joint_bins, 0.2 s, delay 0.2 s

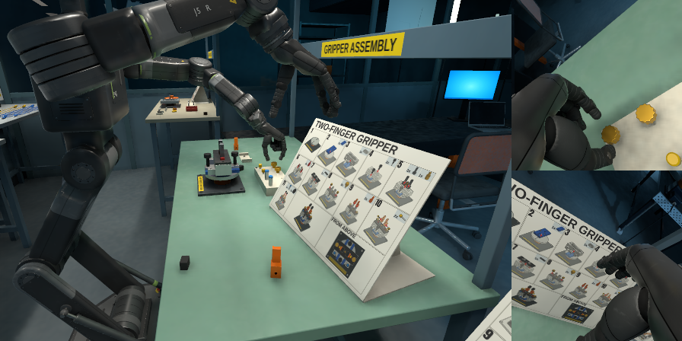R joints 97 72 -78 94 79 -74 23, 511 -420 329, 0 0 -100, 100 0 0, 96, tips 15 -12 123, 21 106 124, 4 106 125, -13 107 122, -28 104 102. L joints 85 18 -110 78 50 -56 80, 587 53 74, 0 0 -100, -100 0 0, 21, tips 15 -21 124, 16 -72 126, 6 -44 74, -10 -40 66, -21 -39 60. Torso joints 381. Base. Camera 296 -995 429, 19 92 -35, 98 -20 0

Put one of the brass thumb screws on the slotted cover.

133 127 128 126 130 124 127 255 128 128 128 128 128 128 128 128 128 128 128 128 128 128 128 128 128 128 127 130 129 125 57 128 126 128 128 129 128 128 128 128 128 128 128 128 128 128 120 128 128 128
